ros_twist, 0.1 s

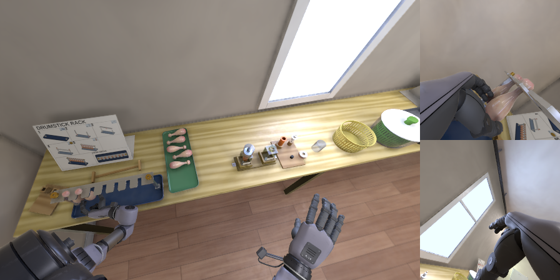R 447 -165 414, 89 -5 -45, 45 1 89, 96, tips 15 -12 123, 26 105 124, 5 106 125, -16 106 122, -40 102 103. L 44 640 99, 25 97 -6, 97 -25 -1, 52, tips 15 -13 125, 24 -80 125, 5 -80 126, -11 -40 65, -27 -38 59. Base. Camera 218 39 938, 45 30 -84, 55 -83 0

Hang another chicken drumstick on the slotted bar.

right_twist: {linear: {x: 0.000, y: 0.000, z: 0.000}, angular: {x: 0.00, y: 0.00, z: 0.00}}
right_gripper: {position: 0.096}
right_thumb: {thumb_x: 0.000, thumb_y: 0.000, thumb_z: 0.000}
right_index: {index_x: 0.000, index_y: 0.000, index_z: 0.000}
right_middle: {middle_x: 0.000, middle_y: 0.000, middle_z: 0.000}
right_ring: {ring_x: 0.000, ring_y: 0.000, ring_z: 0.000}
right_little: {little_x: 0.000, little_y: 0.000, little_z: 0.000}
left_twist: {linear: {x: -0.002, y: -0.166, z: 0.015}, angular: {x: 0.09, y: -0.37, z: 0.09}}
left_gripper: {position: 0.052}
left_thumb: {thumb_x: 0.000, thumb_y: 0.000, thumb_z: 0.000}
left_index: {index_x: 0.000, index_y: 0.000, index_z: 0.000}
left_middle: {middle_x: 0.000, middle_y: 0.000, middle_z: 0.000}
left_ring: {ring_x: 0.000, ring_y: 0.000, ring_z: 0.000}
left_little: {little_x: 0.000, little_y: 0.000, little_z: 0.000}
cmd_vel: {linear: {x: 0.000, y: 0.000}, angular: {z: 0.00}}
